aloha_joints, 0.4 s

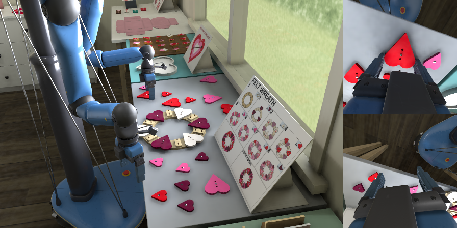R joints 43 -7 120 0 -114 92, 301 -419 67, 0 0 -100, -72 70 0, 90. L joints 4 -30 128 0 -98 -163, 251 228 12, 0 0 -100, -37 93 0, 82. Torso joints 648. Base. Camera 551 -1211 795, -11 84 -53, 99 11 -4
[0.077, -0.521, 2.229, 0.002, -1.708, -2.842, 0.87, 0.743, -0.115, 2.097, -0.001, -1.985, 1.600, 0.96, 0.648, 0.000, 0.000, 0.000]

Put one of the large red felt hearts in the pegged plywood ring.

[-0.009, -0.508, 2.343, 0.002, -1.834, -2.619, 0.87, 0.743, -0.115, 2.098, -0.001, -1.985, 1.600, 0.96, 0.648, 0.000, 0.000, 0.000]
